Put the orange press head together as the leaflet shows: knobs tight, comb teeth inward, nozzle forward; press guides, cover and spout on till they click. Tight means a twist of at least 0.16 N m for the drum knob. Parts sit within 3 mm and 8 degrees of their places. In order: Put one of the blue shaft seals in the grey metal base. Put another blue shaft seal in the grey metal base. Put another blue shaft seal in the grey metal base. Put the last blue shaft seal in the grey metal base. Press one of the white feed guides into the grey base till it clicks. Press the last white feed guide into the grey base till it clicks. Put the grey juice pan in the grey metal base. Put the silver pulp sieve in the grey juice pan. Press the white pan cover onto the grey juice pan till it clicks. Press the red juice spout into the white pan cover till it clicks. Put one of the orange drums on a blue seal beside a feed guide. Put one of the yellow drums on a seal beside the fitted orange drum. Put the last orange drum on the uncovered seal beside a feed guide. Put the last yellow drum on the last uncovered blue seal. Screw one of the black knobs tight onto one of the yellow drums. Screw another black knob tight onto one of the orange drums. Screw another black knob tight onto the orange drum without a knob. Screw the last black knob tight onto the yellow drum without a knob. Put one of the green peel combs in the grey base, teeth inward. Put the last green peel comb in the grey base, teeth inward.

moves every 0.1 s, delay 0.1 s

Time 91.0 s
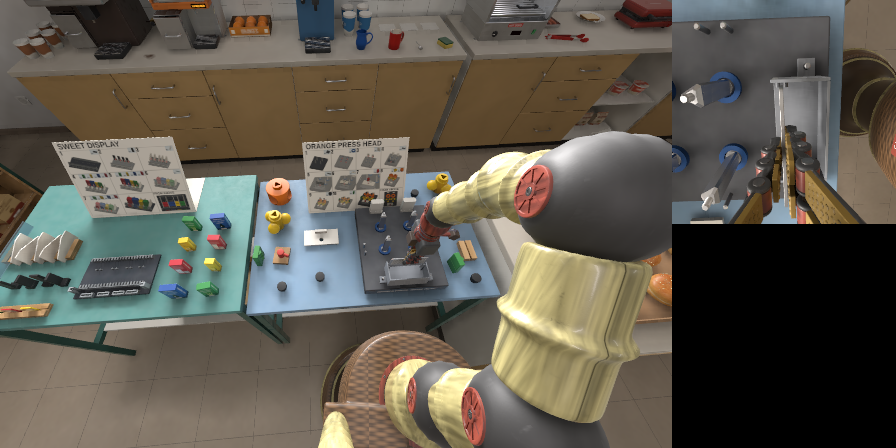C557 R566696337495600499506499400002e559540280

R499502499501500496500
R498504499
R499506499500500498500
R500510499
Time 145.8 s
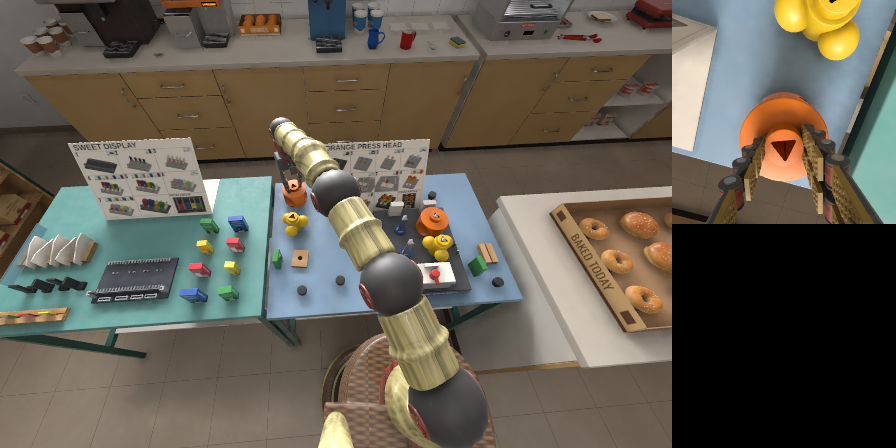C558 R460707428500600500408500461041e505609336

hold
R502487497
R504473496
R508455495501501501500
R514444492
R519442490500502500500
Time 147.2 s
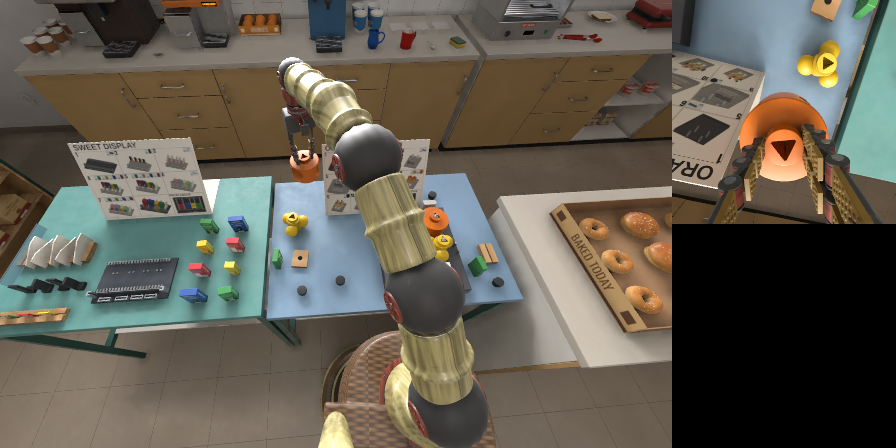C558 R478656420499600501406500467041e519568322

R546489479499505499500
R549502476499505500500
R550505477499505500500
R550505477500505500500
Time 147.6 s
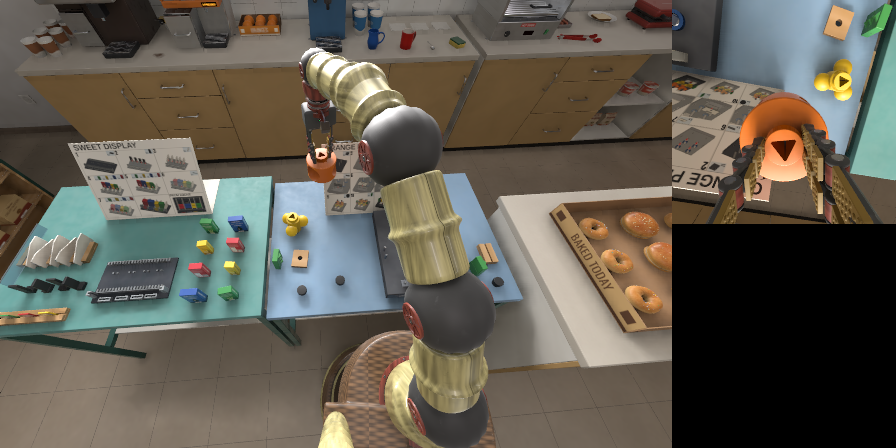C558 R495650412499600501404500473041e528556313

R549506477500505499500
R549506476499505499500
R549507476499505499500
R550507477500505500500
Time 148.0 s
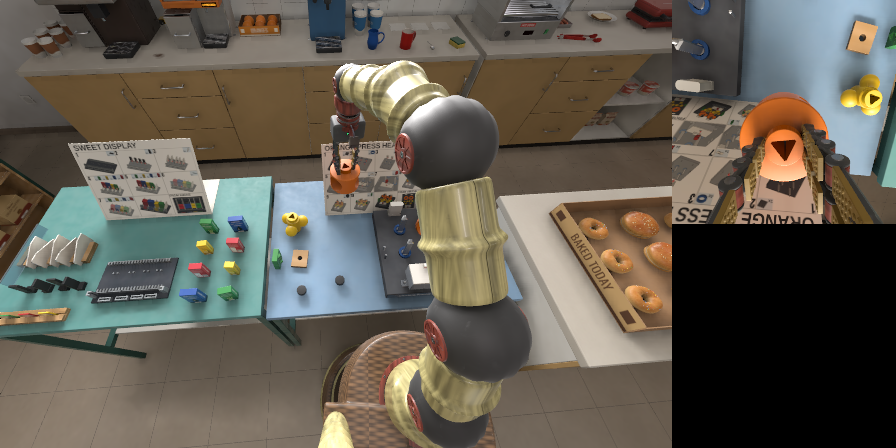C557 R515654402500600501402500480041e537548304

R550506477499505500500
R550506477499506499500
R550507477499505499500
R549507477500505499500
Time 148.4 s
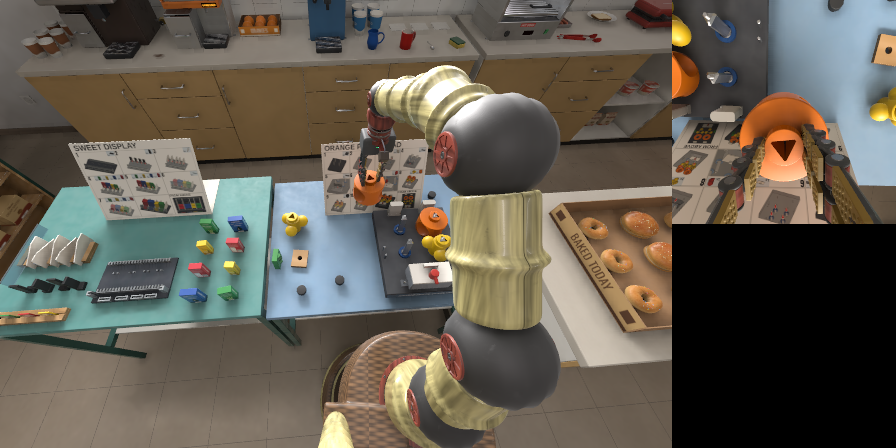C557 R536658393499600500401499488041e546543297

R549506476500505500500
R549506477500505500500
R547507478499505499500
R537510483499504499500
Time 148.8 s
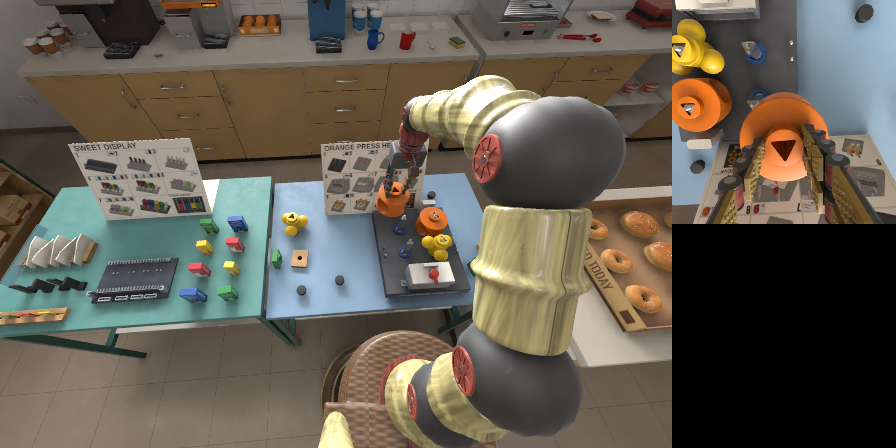C557 R556662383499600501400499495041e554540291

R524511489500503499500
R511507494
hold
hold
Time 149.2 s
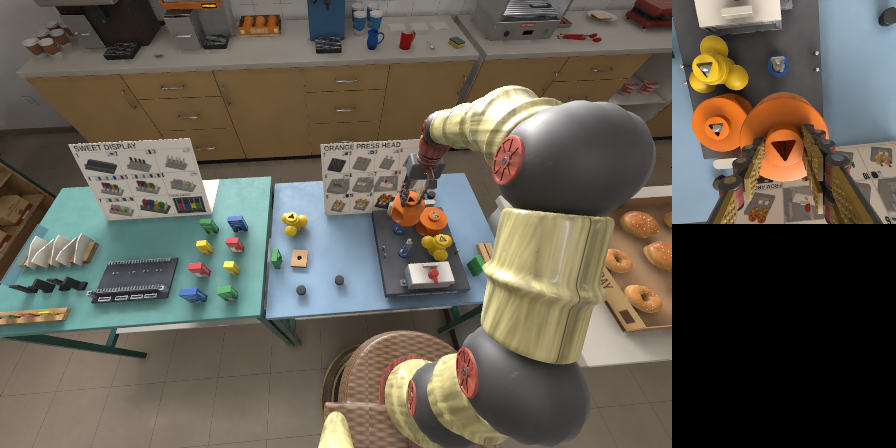C557 R567667378500600500400500500041e557540290

hold
hold
hold
R501497500
R500498500
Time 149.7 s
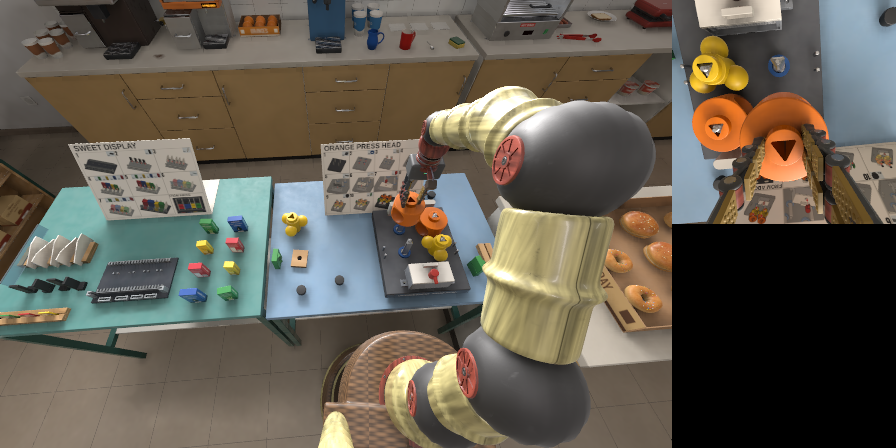C557 R567667378500600500400500500041e557540289

hold
hold
hold
R502505499
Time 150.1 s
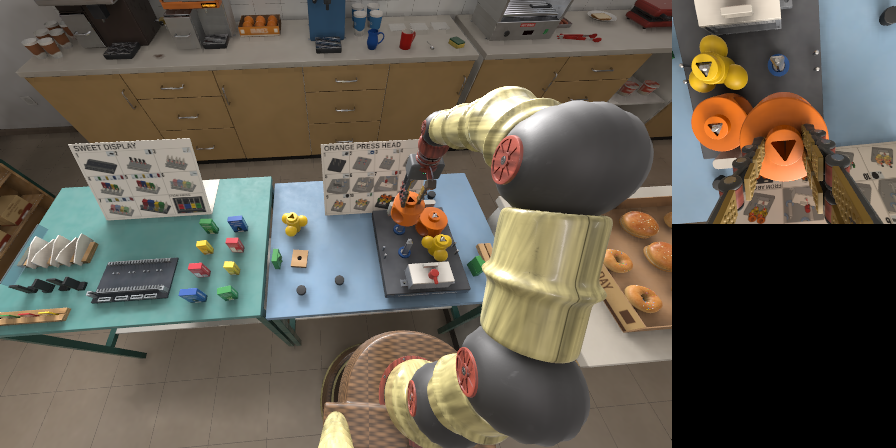C557 R567667378500600500400500500041e557540290

R502513500499500500500
R502515500
R501511500
R501511499
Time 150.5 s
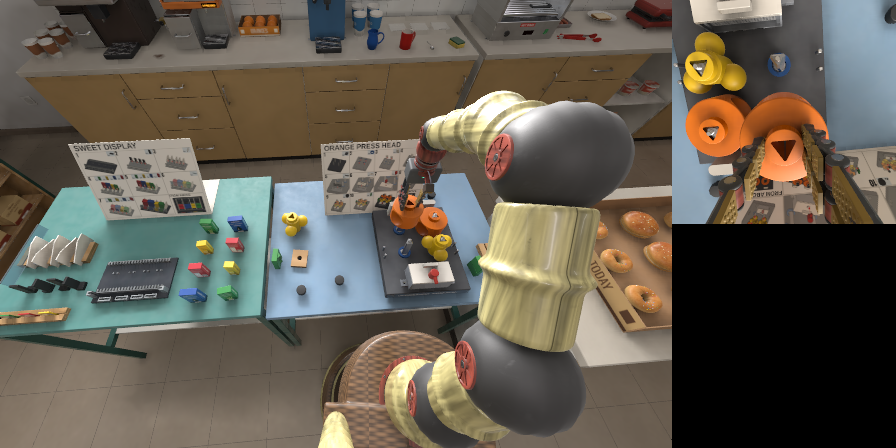C557 R567673379500600499400500500041e557542293

R501511498
R501507498
hold
hold
